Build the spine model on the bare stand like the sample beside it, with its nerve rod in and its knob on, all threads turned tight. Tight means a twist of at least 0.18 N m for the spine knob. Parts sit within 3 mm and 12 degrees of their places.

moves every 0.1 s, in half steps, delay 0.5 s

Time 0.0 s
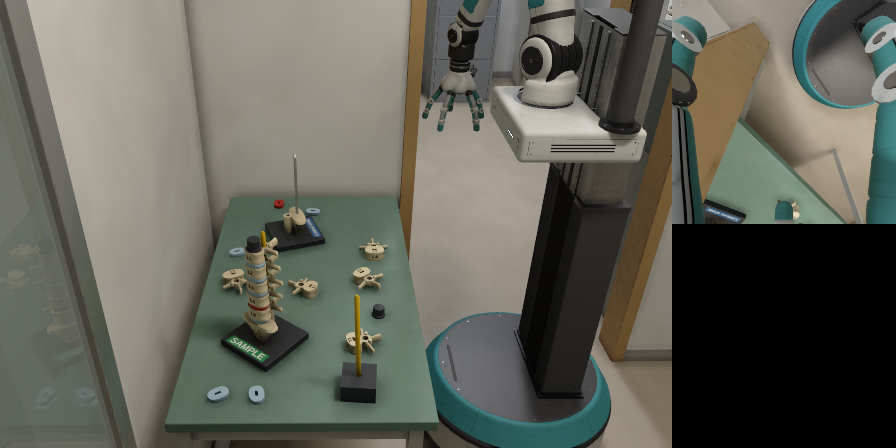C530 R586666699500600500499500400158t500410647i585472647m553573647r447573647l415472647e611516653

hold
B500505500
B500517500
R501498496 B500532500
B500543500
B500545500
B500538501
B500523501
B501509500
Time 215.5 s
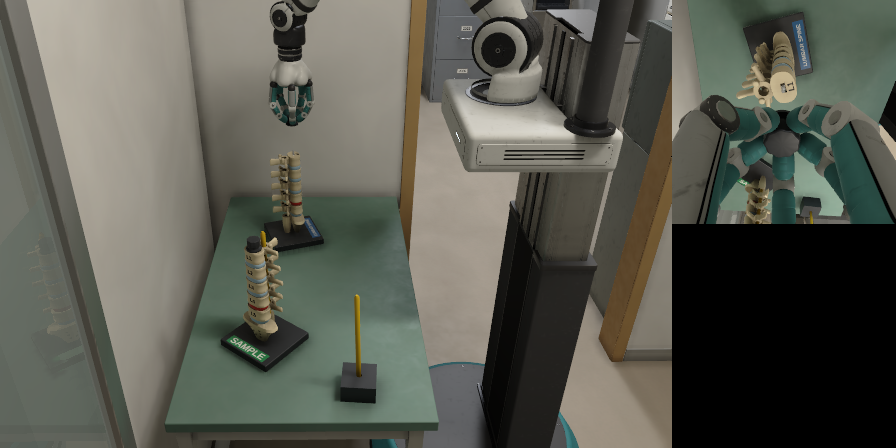C530 R467638630500600500565500424021t500480646i517494647m510514646r489515647l481493646e532506592

R502524500m496492496
R502520500
R502518500
R502514499
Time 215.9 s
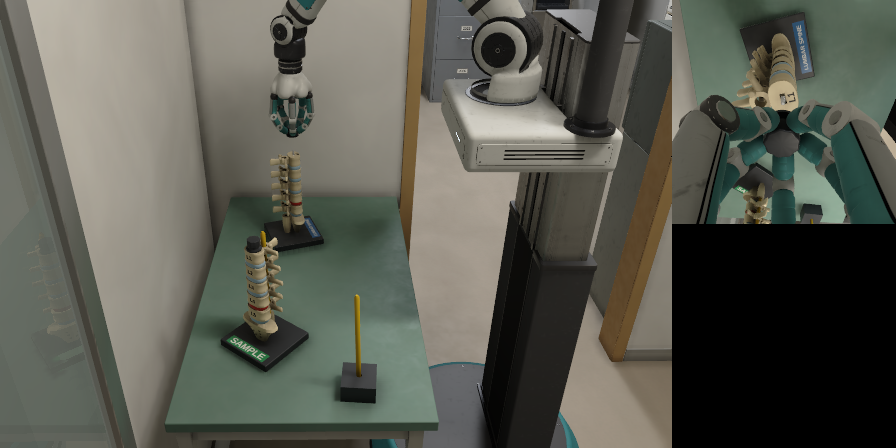C530 R467646630500600500565500424021t500480646i517494646m510514646r489515647l481493646e529510594

R502510499
R502506500
R502506500
R502508500
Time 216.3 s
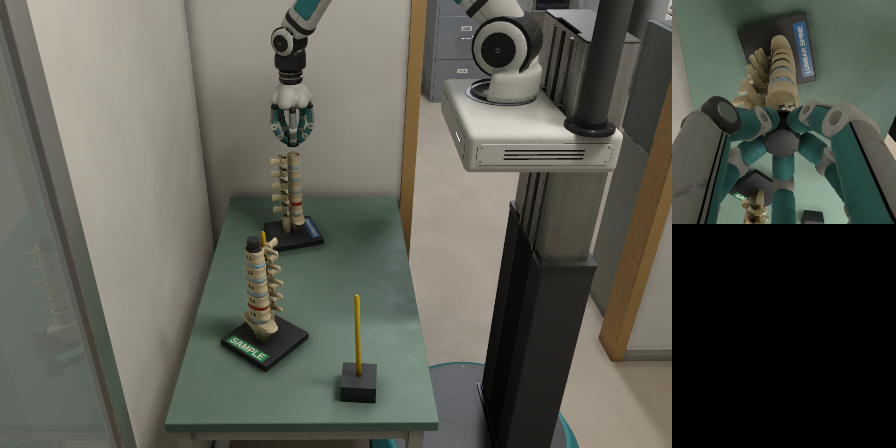C530 R467652630500600500565500424021t500480646i517494647m511514646r489515647l481493646e526513596

R502508499
hold
hold
hold
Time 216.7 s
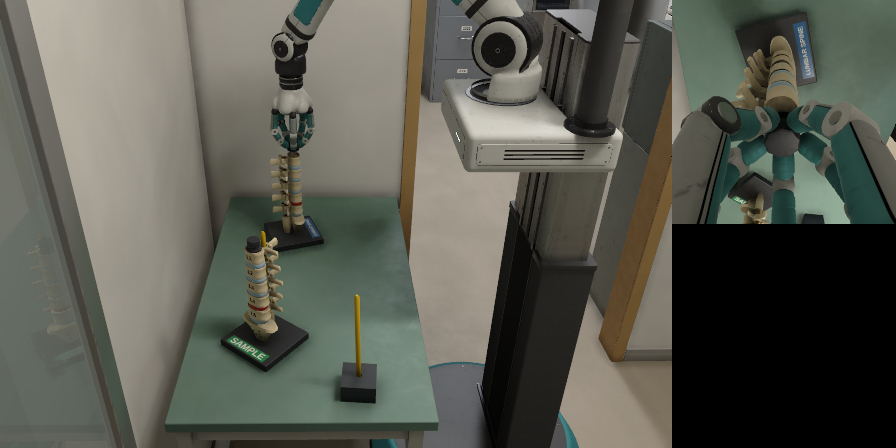C530 R467655630500600500565500424022t500480646i517494647m511514646r489515647l481493646e525515597

R502500500
R502504500502500500500
R502504500
R502504499500504500500
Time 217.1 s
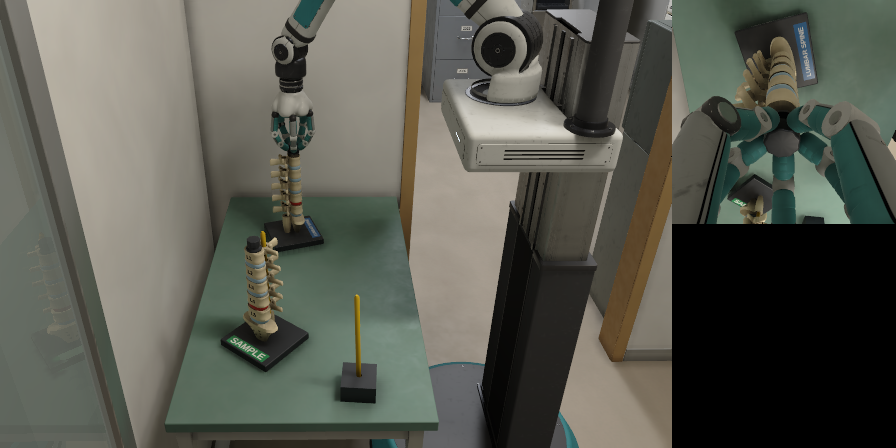C530 R467657630500600500565500424022t500480646i517494647m511514646r489515647l481493646e524516597

R502500499500522500500t500506497i490504495m495493496r506493496
R502500499500544500500
R502500499500570500500
R502500499500592500500
R502500499500602500500
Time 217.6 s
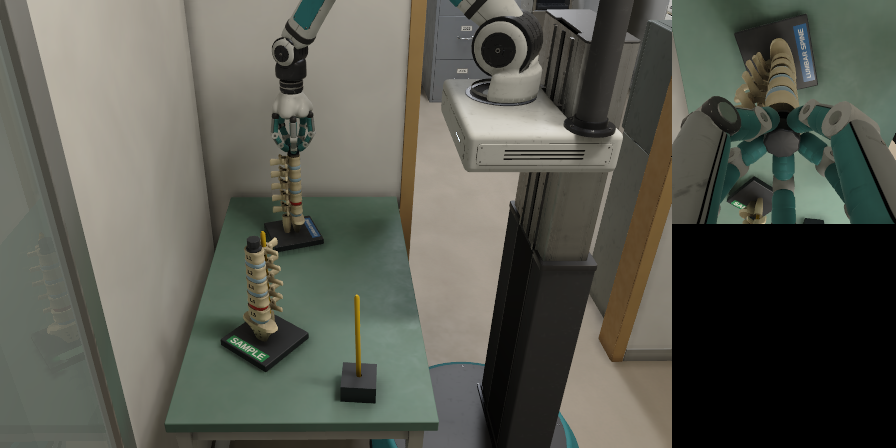C530 R467658630500600501565501424022t500480646i517494647m511514646r489515647l480493646e523516597

R500500498500604500500
R500500498500604500500
R500500498500602500500
R500500500500602500500
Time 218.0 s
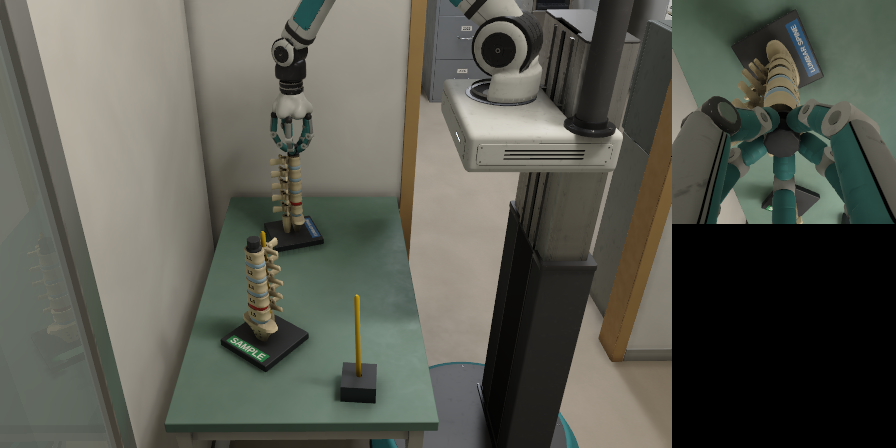C530 R467658630500600501546501411022t500481646i517494647m511514646r489515647l481494646e523516597

R500500500500604500500
R500500500500604502500r505491495l509502496
R500500500500604502500
R500500500500604500500
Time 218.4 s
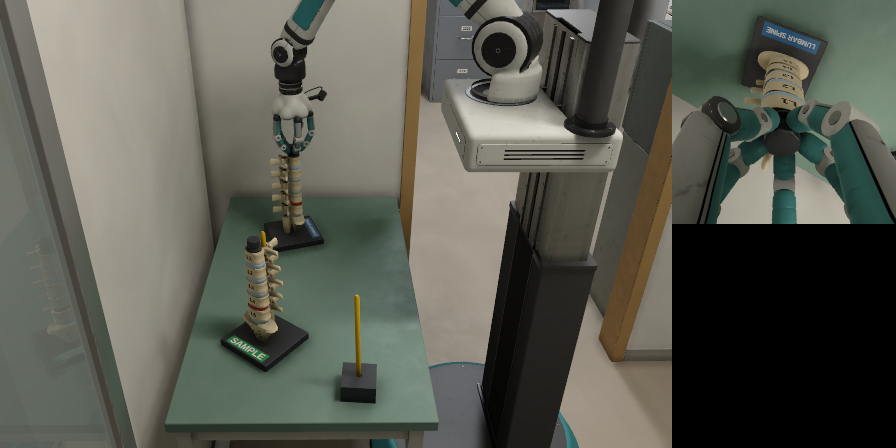C530 R467658630500600501463501407022t500481646i517494647m511514646r489515647l481494646e523516597

R500500500500602500500
R501500502500602500500
R501500502500604500500
R501500502500604502500
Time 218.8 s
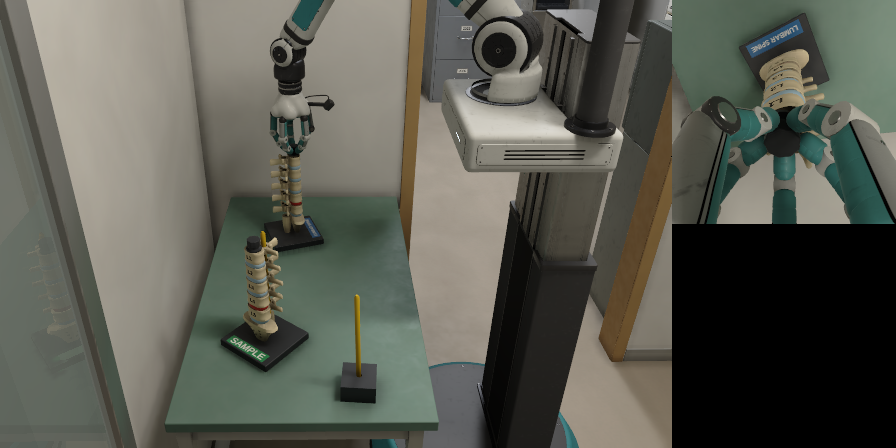C530 R467658630501600500413501451021t500481646i517494647m511514646r489515647l481494646e523517597

R501500502501604502500
R501500502500604500500
R504500501500602500500
R504500501500602500500
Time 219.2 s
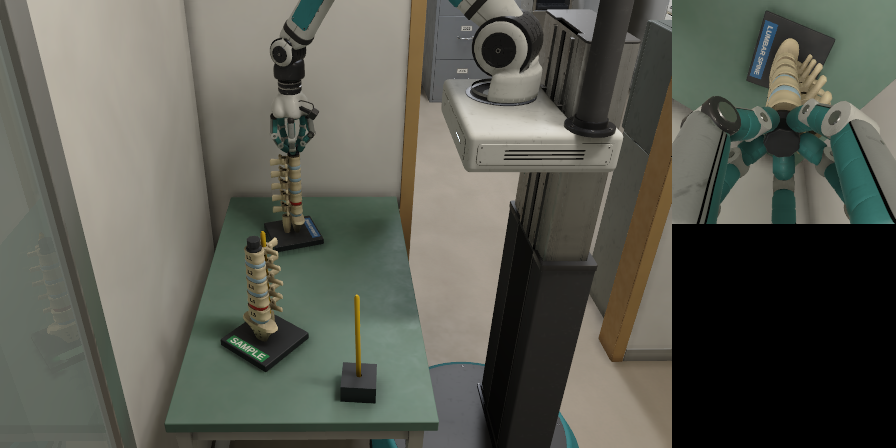C530 R467658630501600500407501536021t500480646i517494647m511514646r489515647l481493646e523517597

R504500501500604502500
R504500501500604502500
R504500501500604500500
R504500501500604500500i490506495m495494497r505492496
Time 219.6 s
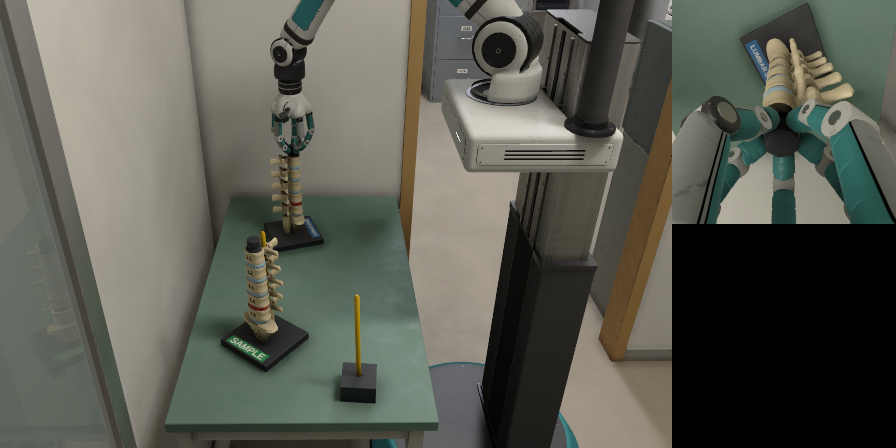C530 R467658630500600500459500591021t500480646i517494647m510514646r489515647l481493646e523517598

R504500501500602500500
R504500501500602500500
R504500499500604500500
R504500499500602500500
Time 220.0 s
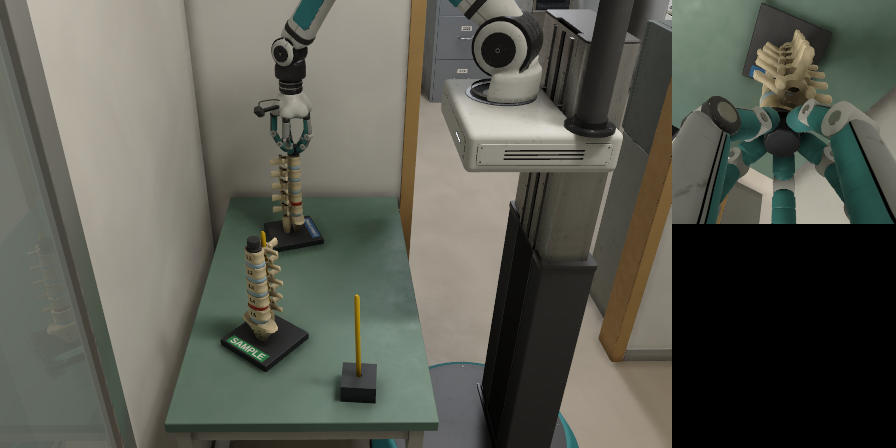C530 R467658630499600500535500594021t500480646i517494647m510514646r489515647l481493646e523517598

R504500499500584500500
R504500499502562500500
R504500499502534500500
hold
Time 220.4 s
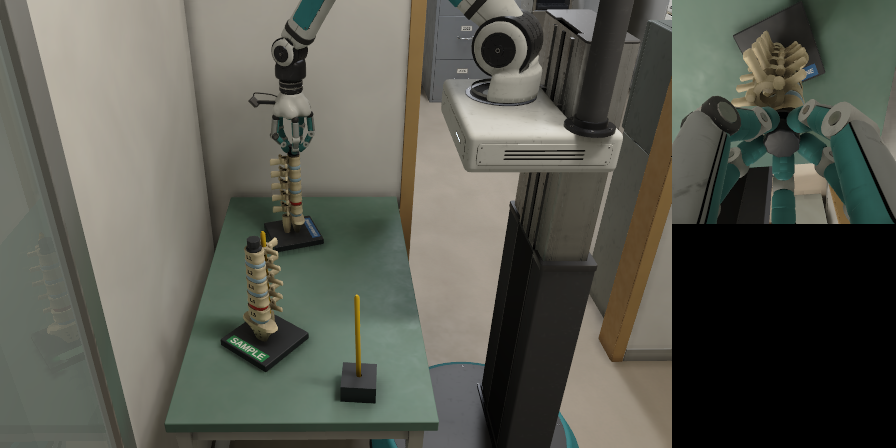C530 R467658630500600500591500542022t500480646i517494647m510515647r488515647l480493646e523517598

hold
Rt500505497i492504495m497495497r504494496l507502496
Rt500502499i497501499m499498499r502498499l503501499
Rt500499500i501500500m500501500r500501500l499500500
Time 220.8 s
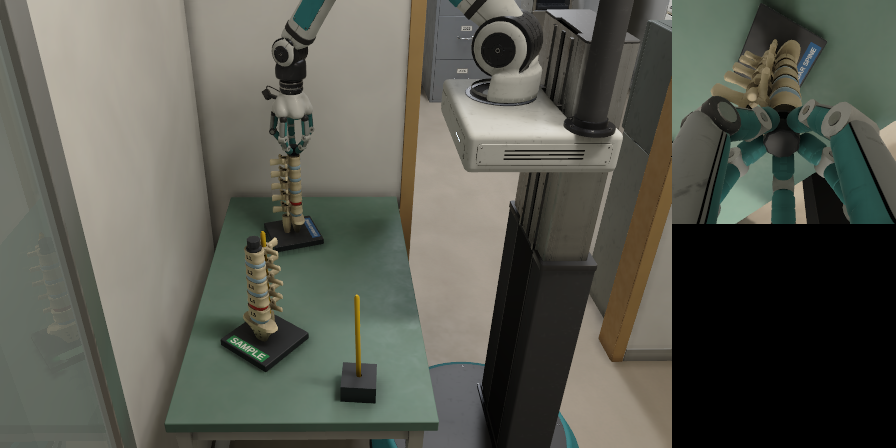C530 R467658630500600500599500486022t500480646i517494647m510515647r488515647l480493646e523516597

hold
Rt500499500i501500500m501501500r499501500l499500500
R502500500i501500500m501501500
Rt500498500i503500500m502502500r498502500l498499500
Rt500495500i506498500m504505500r497505500l495498500
Rt500495500
Rt500497500i504499500l497500500
R502498500500498500500t500500499i502500499l500501500
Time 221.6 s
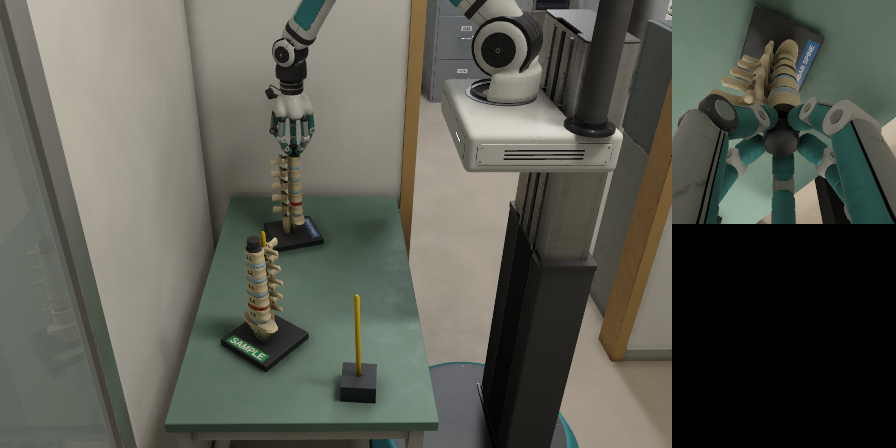C530 R468658630500600501597501476024t500478647i519493647m510516647r488516647l479493647e523516597

R502498500500482500500t500501500
R500498500500458500500
R500498500500430500500l501500500
R500498498500408500500
R502498499500398500500
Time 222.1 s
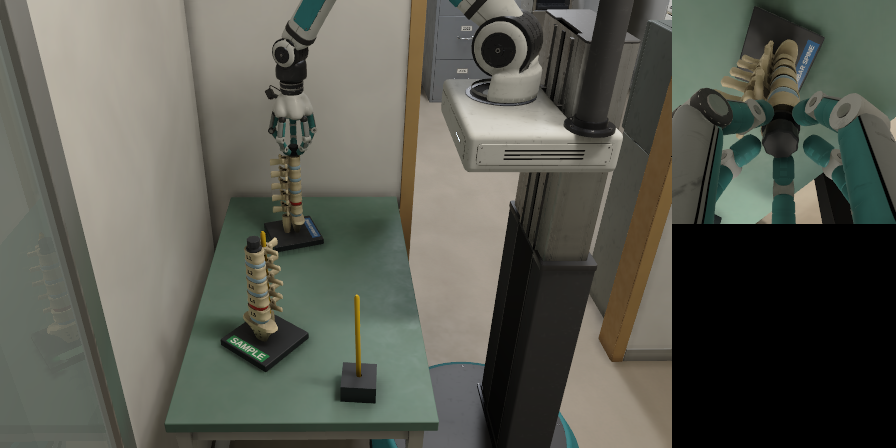C530 R468658630500600501597501476035t500473647i524492647m514520647r485520647l474491647e523516597

R502498500500396500500
R500498500500396500500
R500498498500396498500
R502498499500396498500
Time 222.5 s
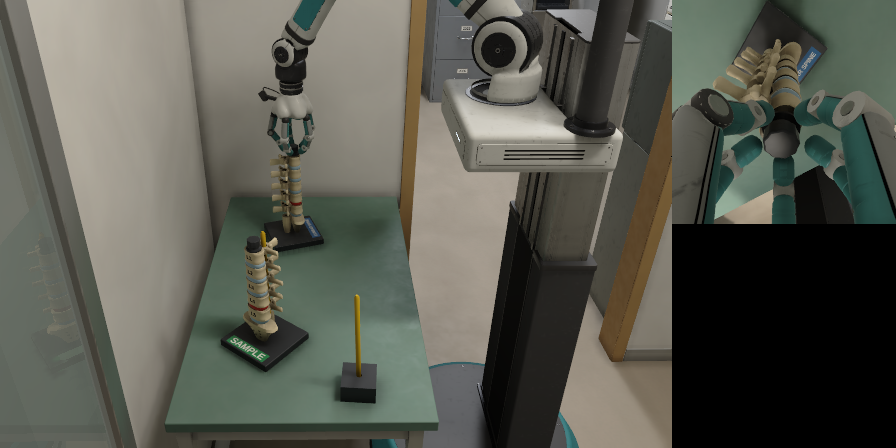C530 R467658630500600501600500507036t500474647i525492646m515521647r484521647l475492647e523516597

R502498499500398500500
R502498499500398500500
R502498499500396500500
R502500500500396500500
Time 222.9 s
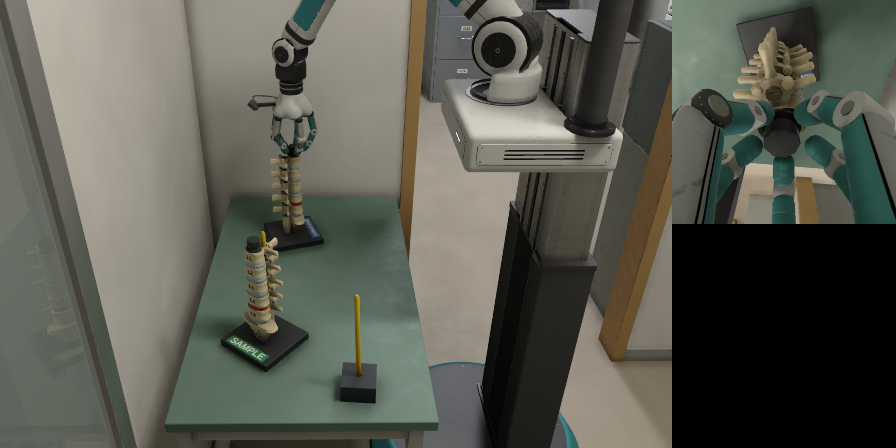C530 R467658630499600501566500575036t500474647i525492646m515521647r484521647l476492647e523516598

R502500500500396498500
R502498499500396498500
R502498499500396500500
R502498499500396500500
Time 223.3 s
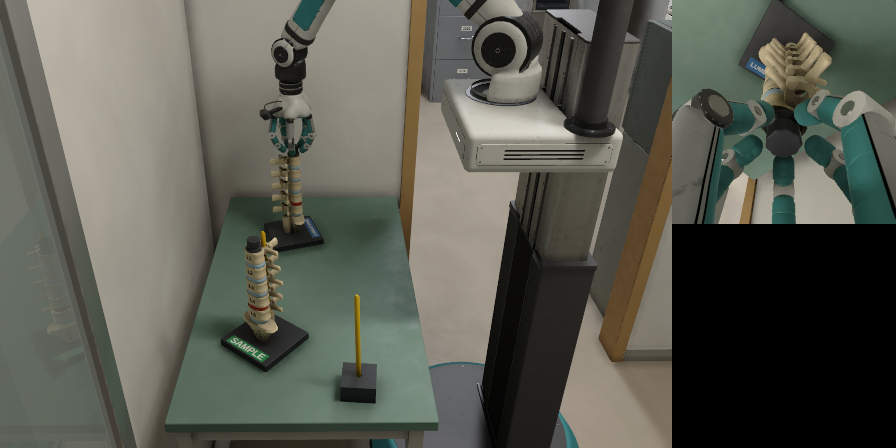C530 R467658630500600501495499600036t500474647i525492646m515521647r484521647l476492647e523516597

R502498500500396500500
R502498500500396500500
R502498500500396500500
R502498499500396500500
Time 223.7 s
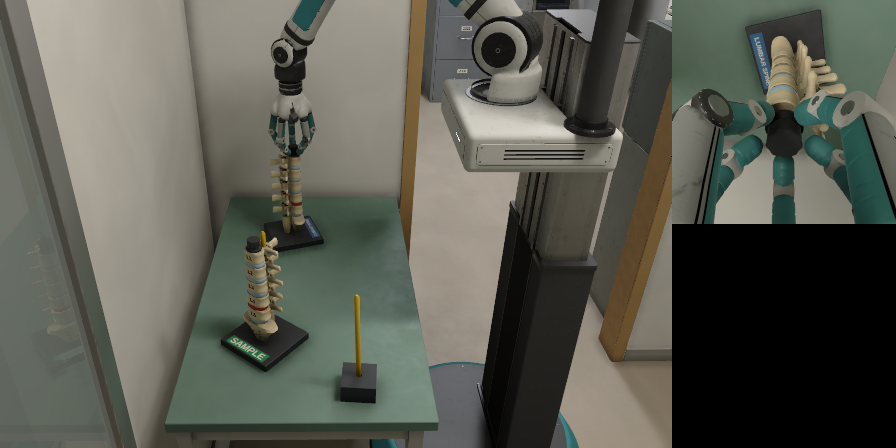C530 R467658630500600501425500566036t500474647i525492646m515521647r484521647l476492647e523517597

R502498499500396500500
R502498499500396500500
R502498500500396500500
R502498500502396500500
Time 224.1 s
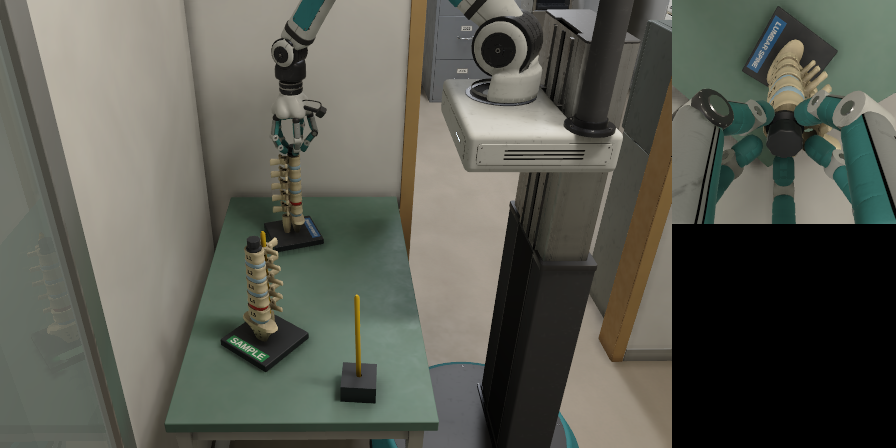C530 R467658630500600500400500494036t500474647i525492646m515521647r484521647l476492647e523517597

R502498499502396500500
R502498499500396498500
R502498500500396498500
R502498500500398500500
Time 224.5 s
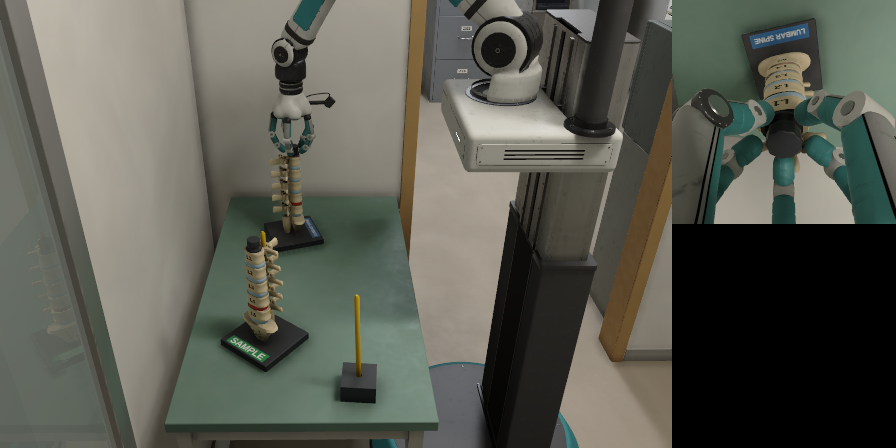C530 R467658630500600500434500425036t500474647i525492646m515521647r484521647l476492647e523517598

R502498499500414500500
R502498499500436500500
R502500499500464500500
hold
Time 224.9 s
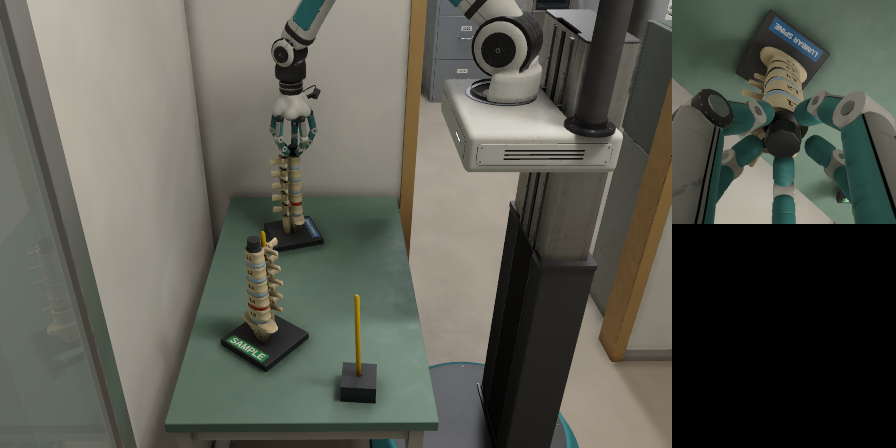C530 R467658630500600500506500400036t500474647i525492646m515521647r484521647l476492647e523517597

R502498500500498500500
hold
Rt500501500i499500500m499499500r502498499l501500500
Rt500505500i496501500m497496500r504495499l504502500
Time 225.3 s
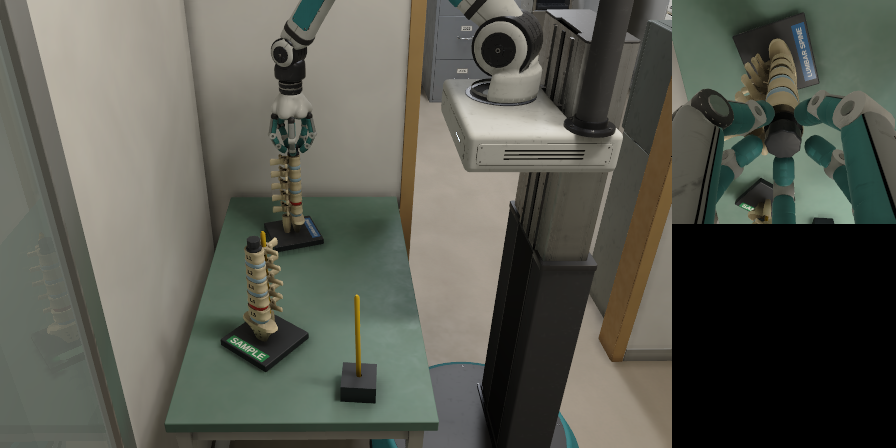C530 R467658630500600500565500424036t500474647i525492646m515521647r484521647l476492647e523517597

Rm497495500l505502500
Rt500505500i496501500m497495500r503496500l505502500
Rt500505500i495501500m497495500r503496500l505502500
Rt500505500m497495500r500501500l506502500
Rt500500499i495502500m499499499l501500499
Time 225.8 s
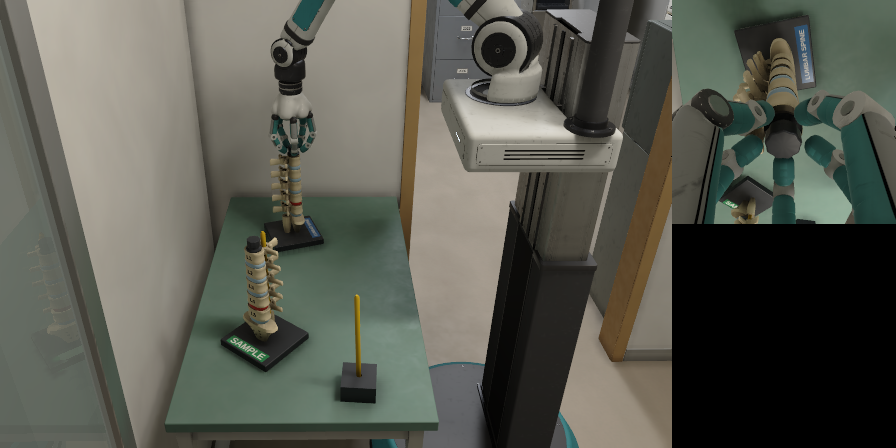C530 R467658630500600500569500428035t500474647i525492646m515521647r484521647l476492647e523517597

Rt500502499i499500499m498497498r501498499l503501498
Rt500505497i495502497m495493496r504493497l508502496
Rt500509496i491503495m493489494r507490495l513504494
Rt500509496i490503495m492489494r508490495l514504494
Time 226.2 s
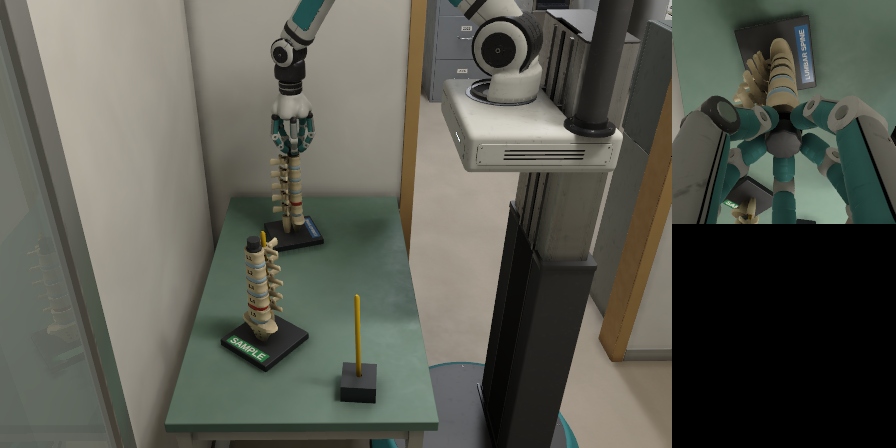C530 R467658630500600500569500428024t500480647i520493647m512516647r488517647l480494647e523517597

R502500500t500509496
R502500500500500502500i490504495m492489493r507491494
Rt500509496m492488493r507490494l513505493
R502502500i489504494m491488492r508489493
R502504500l514505492
R502504500
R500504500500518500500
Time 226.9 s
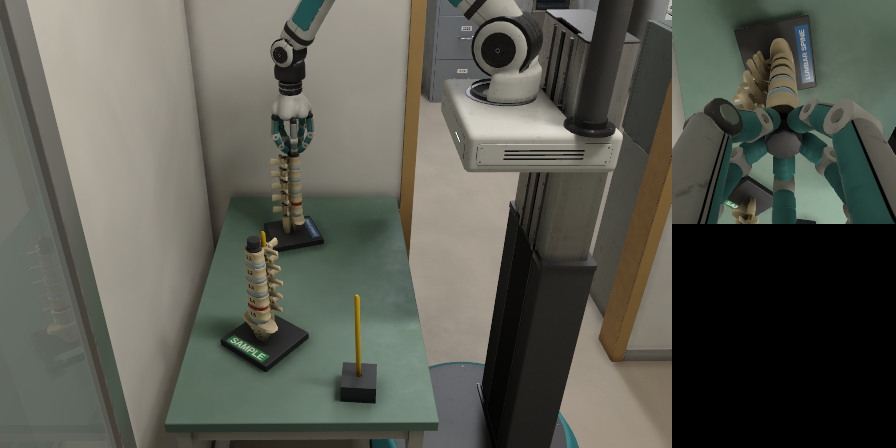C530 R467659630500600500569500428022t500481647i518494646m511515647r489516647l482494647e523517597

R500504500500540500500
R502504500500566500500
R502504500500590500500m491488493l513503494
R502504500500602500500
R502504500500606502500
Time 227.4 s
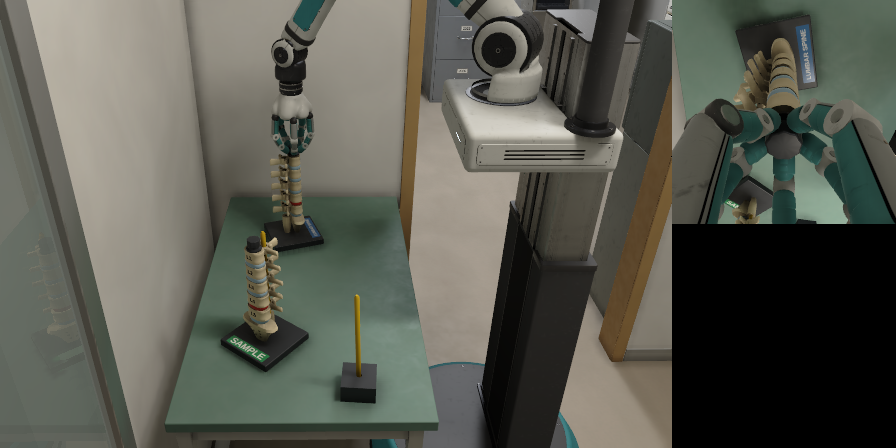C530 R467659630500600500569500428021t500482647i517494646m510515647r489515646l482494647e523517598

R502504500500606502500
R502504500498606500500
R502504500498604500500i490506494r506488493l513502493
R502504500500604500500
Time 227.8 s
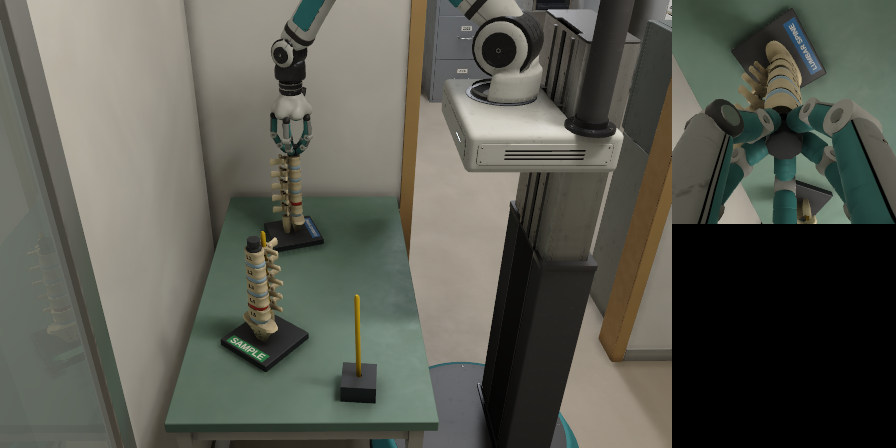C530 R467659630500600500538500408021t500482647i517493646m511515647r490516646l482495647e523517598

R502504500500606500500m489489492l513501493
R502504500500606500500
R502504500500606500500
R502504500500606500500
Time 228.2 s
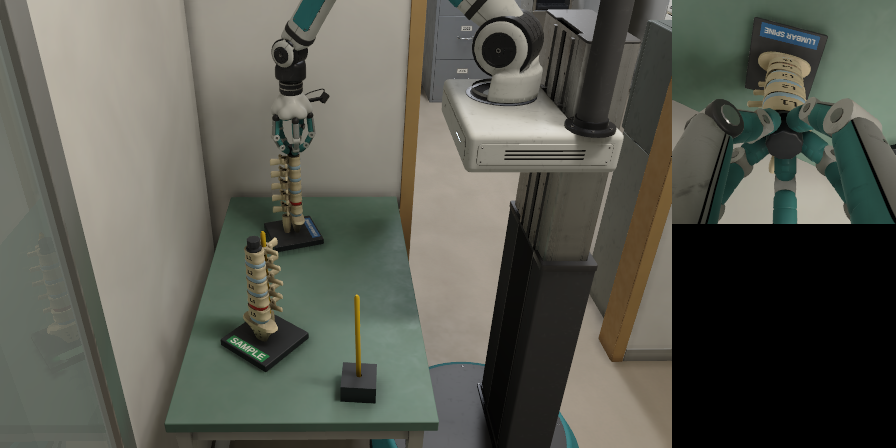C530 R467659630499600500462500408021t500482647i518493646m512514647r490516646l482495647e523517598

R502504500500604500500
R502504500500604500500
R502504500500606502500
R502504500500606502500
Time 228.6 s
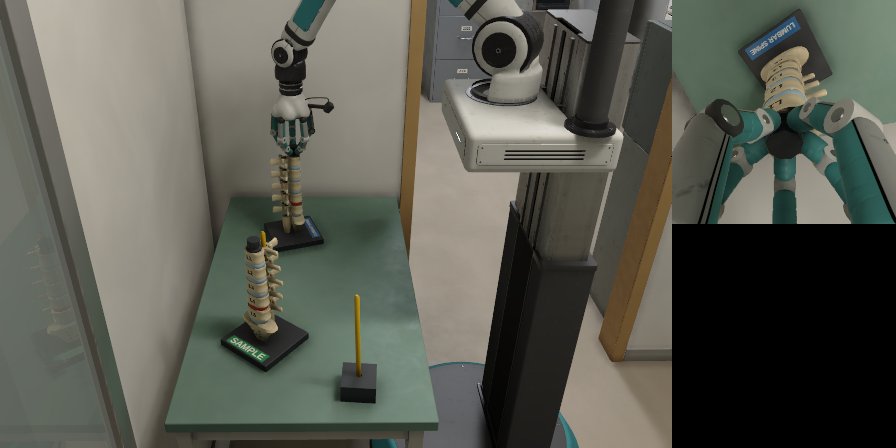C530 R467659630500600500404500471021t500482647i518493646m511514647r490515646l483494647e523517598

R502504500500606500500
R502504500498606500500
R502504500500604502500
R502504500500604500500
